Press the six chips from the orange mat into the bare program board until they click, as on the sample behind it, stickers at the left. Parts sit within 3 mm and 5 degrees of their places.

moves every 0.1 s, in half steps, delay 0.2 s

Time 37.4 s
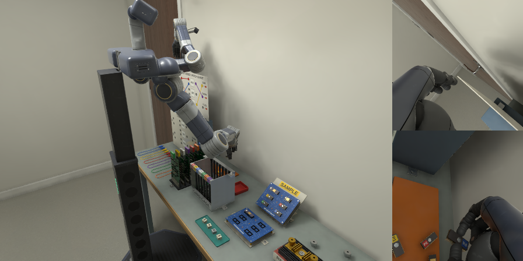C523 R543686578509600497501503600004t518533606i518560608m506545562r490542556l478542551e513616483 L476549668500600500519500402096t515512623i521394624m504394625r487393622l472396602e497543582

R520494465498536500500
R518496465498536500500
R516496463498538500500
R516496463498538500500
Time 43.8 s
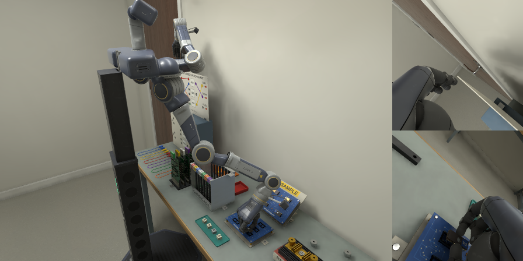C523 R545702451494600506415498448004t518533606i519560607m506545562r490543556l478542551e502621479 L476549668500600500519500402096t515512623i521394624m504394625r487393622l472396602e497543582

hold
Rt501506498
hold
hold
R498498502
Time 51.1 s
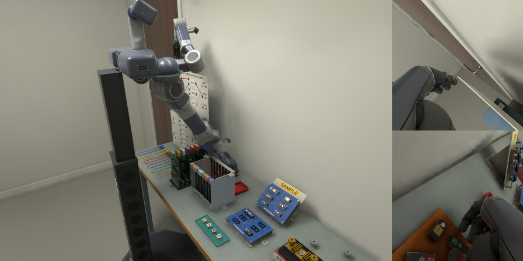C523 R541708568493599492571499430014t517526607i517567607m506543574r490540566l479538559e503619526 L476550668500600500519500402096t515512623i521394624m504394625r487393622l472396602e497543582

R498514498
R500510500
hold
R498502498
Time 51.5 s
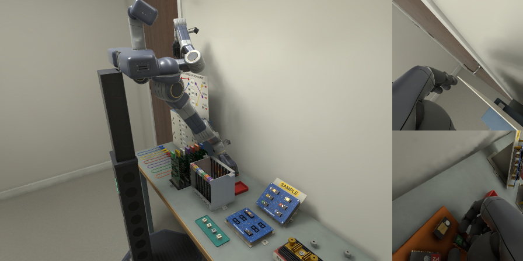C523 R541710568494599492571499430014t517526606i517567607m506543574r490540566l479538559e502619528 L476549668500600500519500402096t515512623i521394624m504394625r487393622l472396602e497543582

Ri500501501
Rt501504500i500497501
Rt501505500i500496501
R498504498
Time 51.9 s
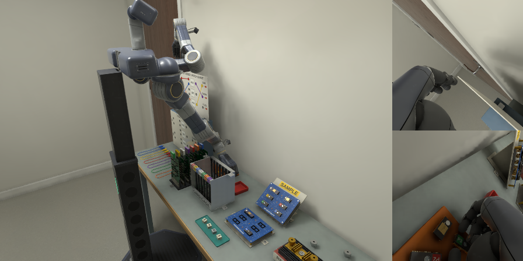C523 R541710568494599492571499430014t517526606i517567607m506543574r490540566l479538559e502618528 L476550668500600500519500402096t515512623i521394624m504394625r487393622l472396602e497543582

Ri500495500
hold
Rt500502500
Ri500496501
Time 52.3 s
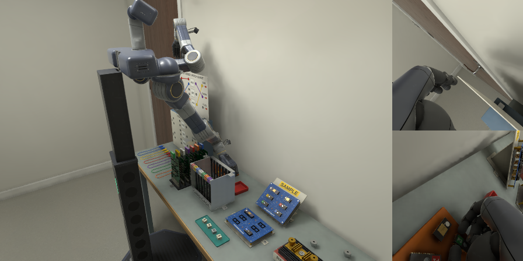C523 R541710568494599492571498430008t517531606i518564607m506543574r490540566l479538559e502618528 L476549668500600500519500402096t515512623i521394624m504394625r487393622l472396602e497543582

Rt500502500
Rt500503500i500496501
Rt500502500i500495500
Rt500501499i500498499l500501500
Rt501504498i501495498m500500497r500500498l500501498
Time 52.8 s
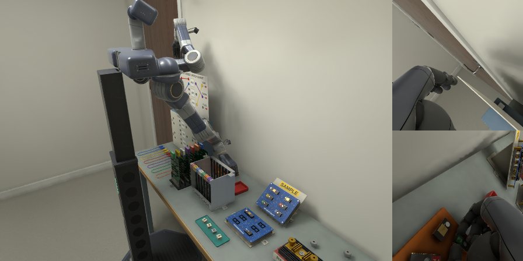C523 R541710568494599492571498430005t517532606i518562607m506543574r490540566l479538559e502618528 L476550668500600500519500402096t515512623i521394624m504394625r487393622l472396602e497543582

Rt501506497i501493497r500500497l501500497
Rm500500497l501500497
Rt501506497m500500497r500500497l501501497
Rm500500497r500500497l501500498
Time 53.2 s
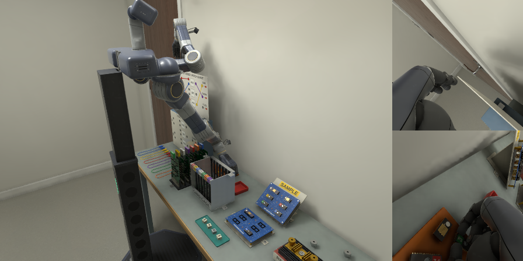C523 R541710568494599492571498430004t517534606i518561607m506543572r491540564l479539558e502618529 L476550668500600500519500402096t515512623i521394624m504394625r487393622l472396602e497543582

Rm500500497l500500498
Rm500500497r499500497l500500498
R494502500
R494496500m500500497r500501497l500501498
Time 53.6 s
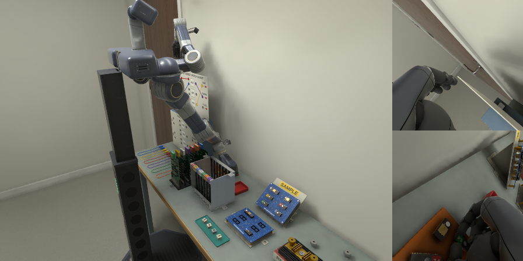C523 R541710568494599492571498430003t518534606i518561607m506543568r491540561l479539555e502618529 L476549668500600500519500402096t515512623i521394624m504394625r487393622l472396602e497543582

R496490498
R498482498
R498478498t500507497i501493497m500501498r499501499l500501499
R498486498
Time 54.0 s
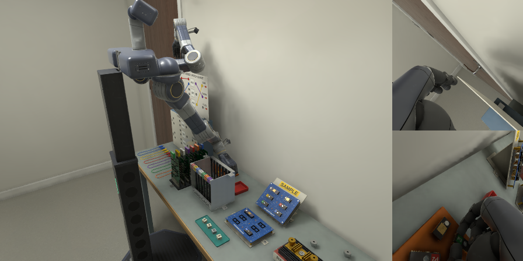C523 R541709568493599492571499430004t518533606i518560607m506543565r491541558l479540552e502619527 L476550668500600500519500402096t515512623i521394624m504394625r487393622l472396602e497543582

hold
R498498498t501507497m500501499r500501499l500501499
hold
R498496498
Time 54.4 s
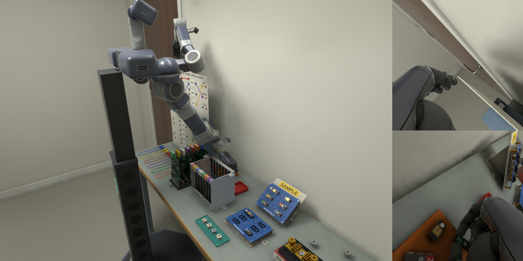C523 R541706568493599492571499430004t517533606i518560607m506544563r490541557l478541551e503619525 L476549668500600500519500402096t515512623i521394624m504394625r487393622l472396602e497543582

R500480494500498500500
R507460486502494500500
R518448469504488502500e510514431
R529444450504480502500e502518412
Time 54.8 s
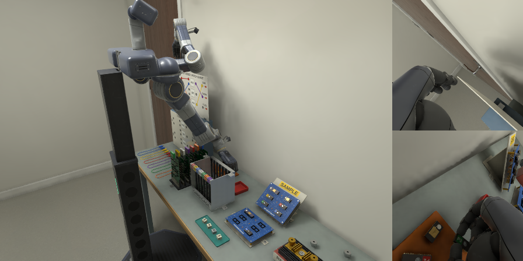C523 R541703567493599492572499431004t517533606i518560607m506545562r490542556l478542551e503620523 L476550668500600500519500402096t515512623i521394624m504394625r487393622l472396602e497543582

R538448430504474502500e482522399
R541456418506470502500
R541466414506466502500e427528415
R540472410506466502500e408526440
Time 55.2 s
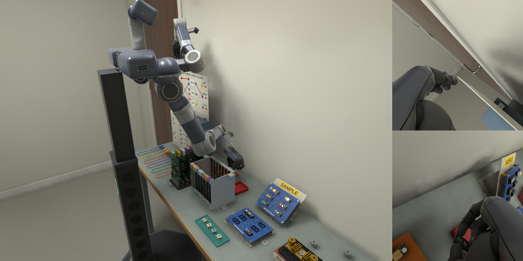C523 R549692555492600494582503444004t517533606i518560607m506545562r490542556l478542551e502624504 L476550668500600500519500402096t515512623i521394624m504394625r487393622l472396602e497543582

R538478406506468502500e396524471
R536482404504468502500e398518500
R530486400502468502500e413512519
R524488397502466502500
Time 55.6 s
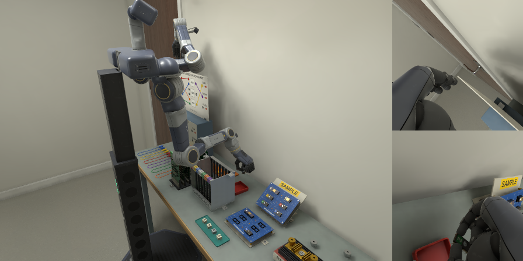C523 R558686536491600498594508467004t517533606i518560607m506545562r490542556l478542551e483630491 L476549668500600500519500402096t515512623i521394624m504394625r487393622l472396602e497543582

R516492397502466500500
R507496396502466500500
R495500395500464500500
R484502397500464498500
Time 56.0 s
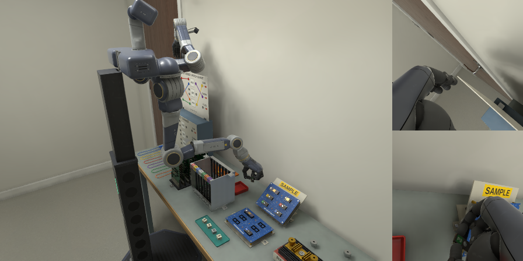C523 R563684513490599498599510491004t517533606i518560607m506545562r490542556l478542551e466632497 L476550668500600500519500402096t515512623i521394624m504394625r487393622l472396602e497543582

R472506402500464496500
R460512407498464494500
R447518417496464494500
R437524424497464492500
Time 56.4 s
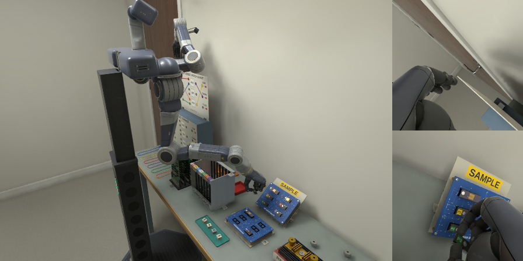C523 R559685491493600496598508518004t517533606i518560607m506545562r490542556l478542551e463632504 L476549668500600500519500402096t515512623i521394624m504394625r487393622l472396602e497543582

R426532435497466490500
R423540447497470490500e495498518
R432546462497476490500
R447550477497482492500
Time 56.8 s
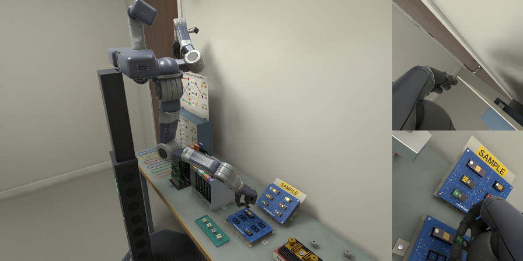C523 R545691474501600494591501541004t517533606i518560607m506545562r490542556l478542551e462631510 L476549668500600500519500402096t515512623i521394624m504394625r487393622l472396602e497543582

R465544486498490496500
R482534495
R494520498498498500500
hold
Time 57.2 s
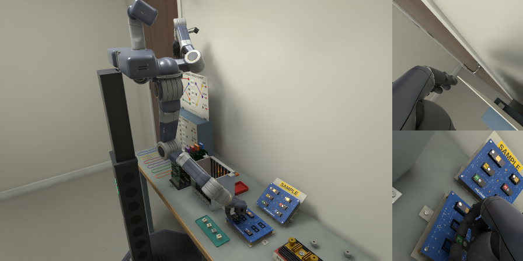C523 R536702470507600493586497551004t517533606i518560607m506545562r490542556l478542551e462631512 L476549668500600500519500402096t515512623i521394624m504394625r487393622l472396602e497543582

hold
hold
R496500502502498500500
R494500502502496502500
R494502500500496502500
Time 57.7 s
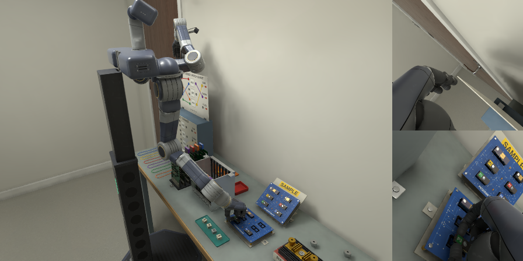C523 R535703470507599492585498552004t517533606i518560607m506545562r490542556l478542551e463631511 L476549668500600500519500402096t515512623i521394624m504394625r487393622l472396602e497543582

R498504500500498500500
R498504500
R498504500
hold
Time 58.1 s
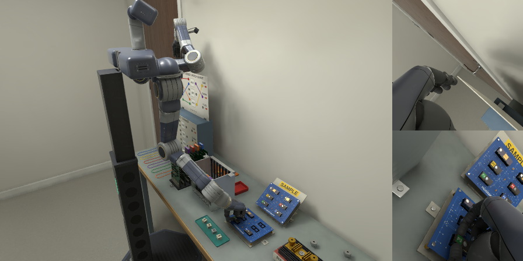C523 R535704470507600493584498554004t517533606i518560607m506545562r490542556l478542551e463631510 L476549668500600500519500402096t515512623i521394624m504394625r487393622l472396602e497543582

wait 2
R498500500t501504499i501496499
Rt500501500i500499500
R498498500t500498500i500502500
Rt500497500i500503500
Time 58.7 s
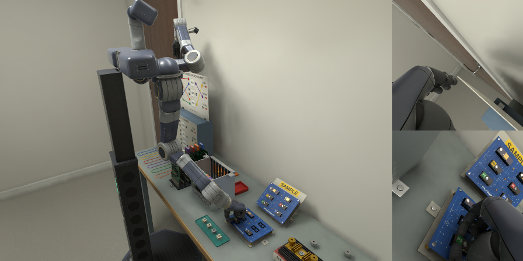C523 R535704470507600493584498554004t517533606i518560607m506545562r490542556l478542551e463631510 L476550668500600500519500402096t515512623i521394624m504394625r487393622l472396602e497543582

R498494500t500495501i499504500
R500488502t500493500i499508500m500499503r500499502l500499501
R506472506502498500500t499487501i498514500m500499506l501497503
R515456515504494502500t497489500r500499506l500499504
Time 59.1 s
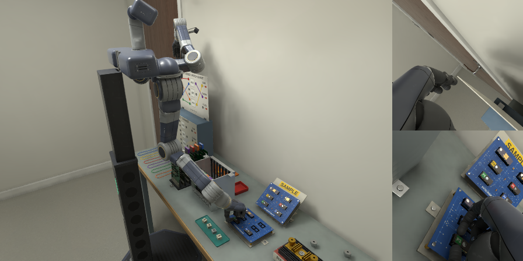C523 R535704470507600493584498554009t517530606i518563607m506545562r490542556l478542551e463631510 L476549668500600500519500402096t515512623i521394624m504394625r487393622l472396602e497543582

R534450530506490506500t499492500i499508500m500500506l501498504
R551454547509484511500t499497500m500500506l500499506
R558464562511482513500r500500502
R559476574511480513500m500500503r500500502
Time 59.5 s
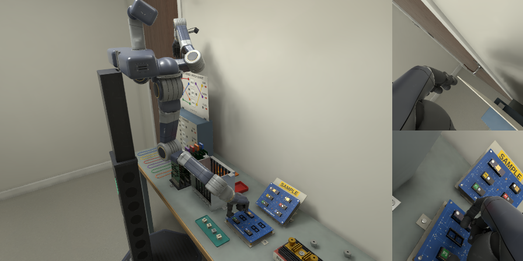C523 R538697472505600495583498556027t516518607i516576608m506544568r490541560l478540554e463632509 L476549668500600500519500402096t515512623i521394624m504394625r487393622l472396602e497543582

R551484583511480511500r500500502
R542488591509480511500m500500501r500500502l501500501
R532492594509480511500r500500502
R524494598509482509500
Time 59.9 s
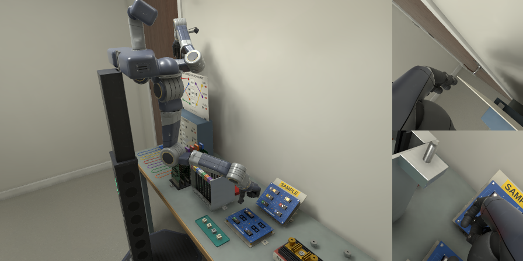C523 R550690488495600503573501568029t516517607i516577607m506544573r490541564l478539559e468632498 L476549668500600500519500402096t515512623i521394624m504394625r487393622l472396602e497543582

R514496599508484506500
R506498601508484506500
R496500600508484506500
R490500600506486504500
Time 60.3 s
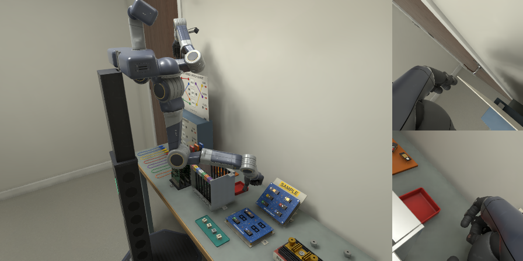C523 R557689512485599509561502579029t516517607i516577607m506544574r490541566l479539560e475631492 L476549668500600500519500402096t515512623i521394624m504394625r487393622l472396602e497543582

R484502601506488504500
R480504599506488504500
R476506597506488502500
R472508596506490502500
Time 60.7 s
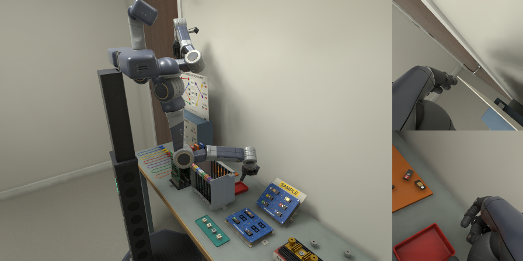C523 R555689535479597511552502586029t516517607i516577607m506544574r490541566l479539560e480631492 L476549668500600500519500402096t515512623i521394624m504394625r487393622l472396602e497543582

R468512596504490502500e524494503
R466514594504490502500e530494504
R466518590506492502500
R464524588506492502500
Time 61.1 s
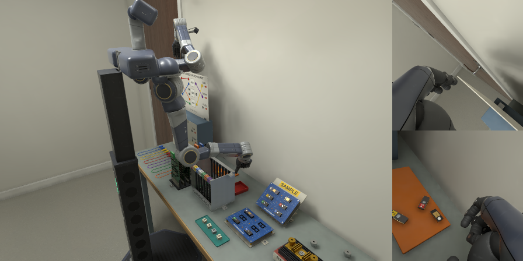C523 R549692557476596512544500590029t516517607i516577607m506544574r490541566l479539560e484630493 L476549668500600500519500402096t515512623i521394624m504394625r487393622l472396602e497543582

R467532578504494500500
R472538564504494500500
R481540541
R491534519
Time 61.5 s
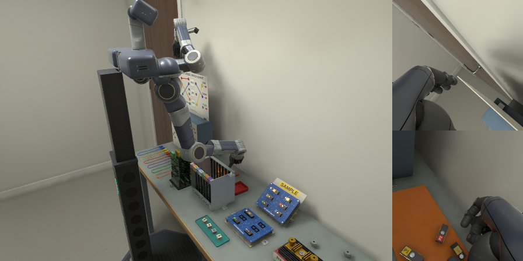C523 R543696574473595513538499592029t516517607i516577607m506544574r490541566l479539560e491629497 L476550668500600500519500402096t515512623i521394624m504394625r487393622l472396602e497543582

R496520506
hold
hold
hold
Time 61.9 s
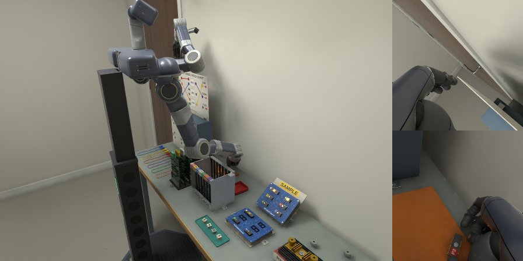C523 R539705582472595513536498593029t516517607i516577607m506544574r490541566l479539560e495628501 L476550668500600500519500402096t515512623i521394624m504394625r487393622l472396602e497543582

R498510500
R500522502
R500516502
R498504500
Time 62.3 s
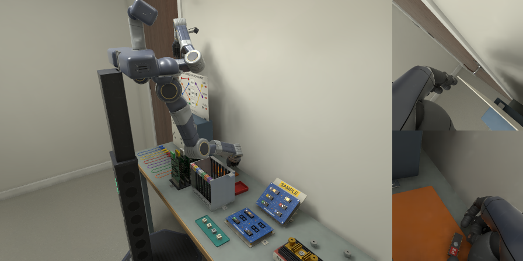C523 R539706582472595514537497593029t516517607i516577607m506544574r490541566l479539560e495627501 L476549668500600500519500402096t515512623i521394624m504394625r487393622l472396602e497543582

R498506498
R498514498
R498510500
hold
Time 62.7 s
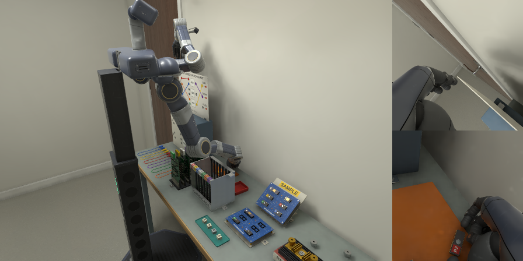C523 R540708583472595514537497593029t516517607i516577607m506544574r490541566l479539560e497627503 L476550668500600500519500402096t515512623i521394624m504394625r487393622l472396602e497543582

hold
hold
Rt500506500i501495500
R494504500
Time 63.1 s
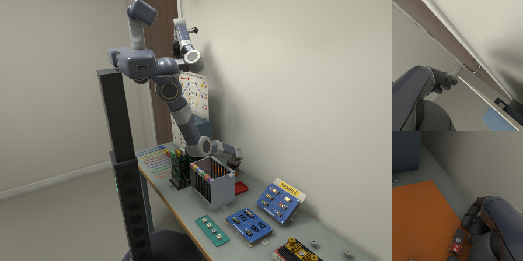C523 R540709583472595514537497593029t517517607i516577607m506544574r490541566l479539560e498626503 L475549668500600500519500402096t515512623i521394624m504394625r487393622l472396602e497543582

hold
Ri500495500
R496502500i500495500
Rt499502500i500495500
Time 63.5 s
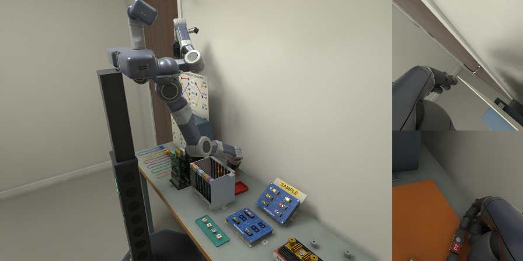C523 R540710582472595513537498593024t517519607i517573608m506544574r490541566l479539560e497627503 L476549668500600500519500402096t515512623i521394624m504394625r487393622l472396602e497543582

Rt499499500i500499500
Rt499503499i500497499m500500499r500500499l500500499
R496496500t500507498i501494497m500500497r500500497l500500497
R496490500t500510498i502492496l501500497
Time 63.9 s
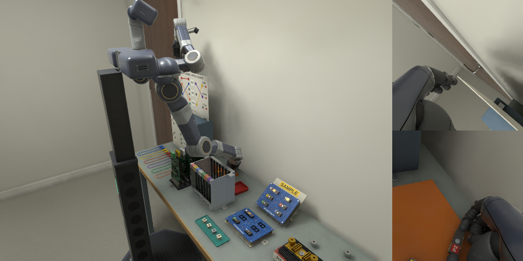C523 R540710583472595513537497593022t517520607i517569608m506544574r490541566l479539560e497627503 L476550668500600500519500402096t515512623i521394624m504394625r487393622l472396602e497543582

R496482500t500506498i501493497m500500497r500500497
R496478498t500504499i501494498m500500497r500500497l501501497
R498484498t500503499i500495499m500500497
Rm500500497r500500497
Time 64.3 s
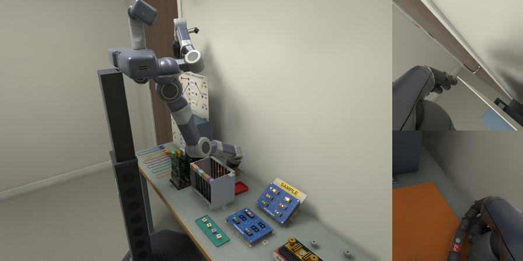C523 R540708583472595514537497593019t517522606i517568607m506544571r490540563l479539557e496627502 L476550668500600500519500402096t515512623i521394624m504394625r487393622l472396602e497543582

Rm500500497r500500497l500500498
Rm500500497l500500498
R498494500
R500478494500504500500m500500497r500501499l500501499
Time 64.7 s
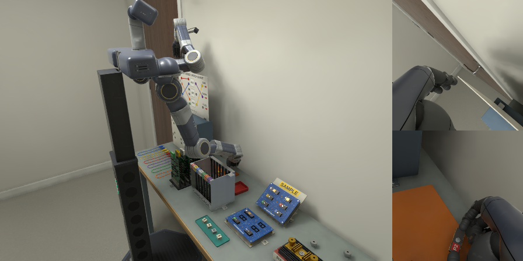C523 R540706582473595514537497593019t517523607i517569608m506544567r490540559l479540554e495627501 L476549668500600500519500402096t515512623i521394624m504394625r487393622l472396602e497543582

R505460486498508500500
R514448471498516502500
R521444455496526502500r499501499l500501499
R526448441496532502500t500503499i501493498m500501500
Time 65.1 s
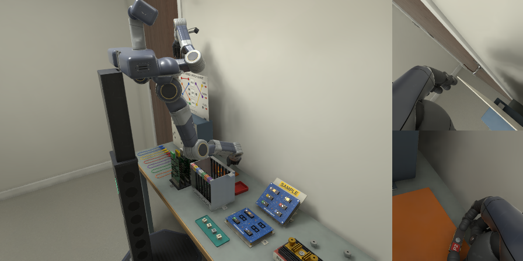C523 R540703582473595514539497592019t517523607i517569608m506544564r490541558l479540553e493628499 L476550668500600500519500402096t515512623i521394624m504394625r487393622l472396602e497543582

R528456434496534502500t500504498i501492497
R530464430496536502500t500506498i502491497r500501499
R528468430496536502500i502490496m500500499
R527474428496534502500t500507498i502489496r500501499
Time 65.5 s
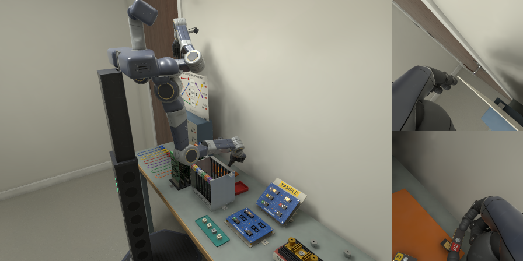C523 R546690569475595518560500580019t517523607i517569608m506545563r490542557l478541552e481631496 L476549668500600500519500402096t515512623i521394624m504394625r487393622l472396602e497543582

R525478425496534502500t500508498
R523480423496536502500l500500499
R523482423498536502500t500507497i501490496
R521486423498534504500t500506498i501491497
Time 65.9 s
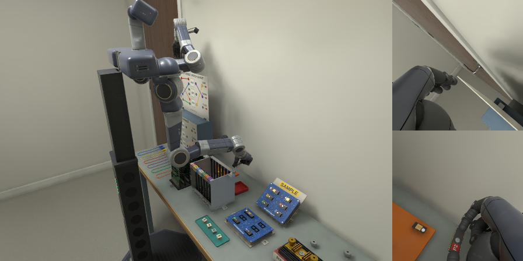C523 R553684553480595522579503561019t517523607i517569608m506545563r490543556l478541551e472632497 L476550668500600500519500402096t515512623i521394624m504394625r487393622l472396602e497543582

R519490423498534502500t500505498i501492497
R517492421498536502500t500502499i501495498
R513494421498536502500
R511498423498534500500m500500501l501500501
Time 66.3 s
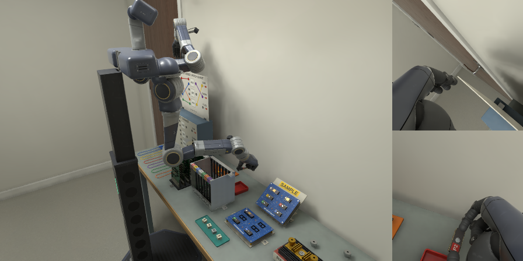C523 R558681536484595525593505537019t517523607i517569608m506545563r490543556l478541551e466632499 L476549668500600500519500402096t515512623i521394624m504394625r487393622l472396602e497543582

R509498422500534500500i501494498
R505502422500536500500
R503504422500536500500
R501506422498536500500
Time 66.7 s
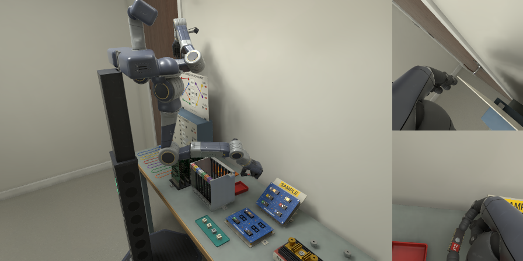C523 R562681519491595528599507510019t518523607i517569608m506545563r490543556l478541551e463632501 L476549668500600500519500402096t515512623i521394624m504394625r487393622l472396602e497543582

R499508424498534498500
R497510426500534498500
R495512426500536498500
R493516427498536498500
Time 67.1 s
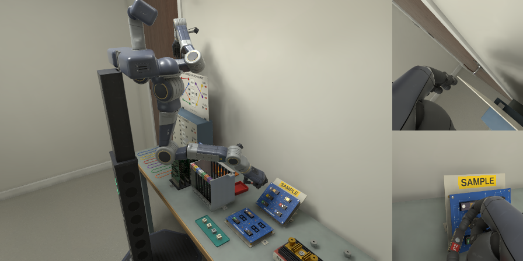C523 R563682501500596529598506483019t518523607i517569608m506545563r490543556l478541551e461632504 L476549668500600500519500402096t515512623i521394624m504394625r487393622l472396602e497543582

R490518429498536498500
R486520431498536496500
R484520433498534496500
R484522435498534496500
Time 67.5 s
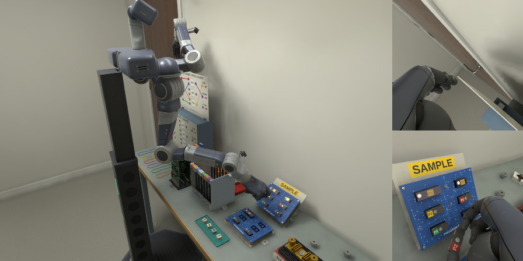C523 R562685487508596529591505459019t518523607i517569608m506545563r490543556l478541551e460631505 L476549668500600500519500402096t515512623i521394624m504394625r487393622l472396602e497543582

R482526437498536496500
R478530436496536496500
R478534440496534496500
R477536448498532496500
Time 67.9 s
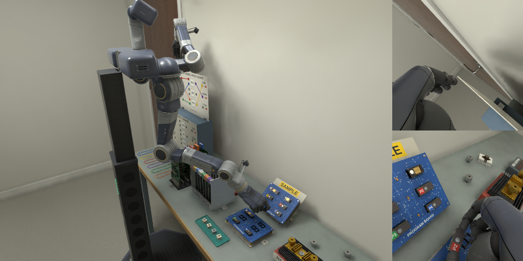C523 R559691470519595524575502433019t518523607i517569608m506545563r490543556l478541551e459631507 L476549668500600500519500402096t515512623i521394624m504394625r487393622l472396602e497543582

R481534459498528498500
R484532471496520498500
R489528481498512498500
R495516492
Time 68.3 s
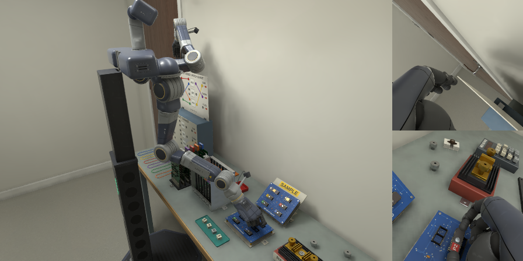C523 R555699458526595517556499417019t518523607i517569608m506545563r490543556l478541551e460631507 L476549668500600500519500402096t515512623i521394624m504394625r487393622l472396602e497543582

hold
hold
R498498502498500500500
R498500502
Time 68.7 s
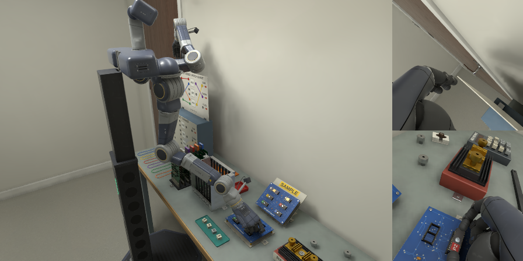C523 R554703455528595515552498414019t518523607i517569608m506545563r490543556l478541551e461631507 L476549668500600500519500402096t515512623i521394624m504394625r487393622l472396602e497543582

R498502500
R498502500
R498502500
R498504500
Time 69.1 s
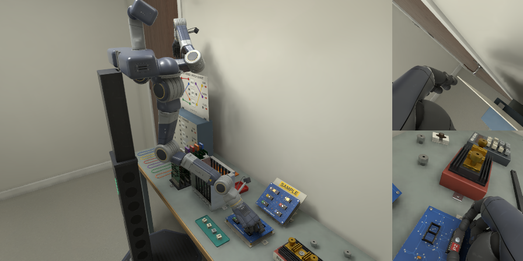C523 R554704455528595514552497414019t518523607i517569608m506545563r490543556l478541551e460631507 L476549668500600500519500402096t515512623i521394624m504394625r487393622l472396602e497543582

hold
hold
Rt499502499
hold
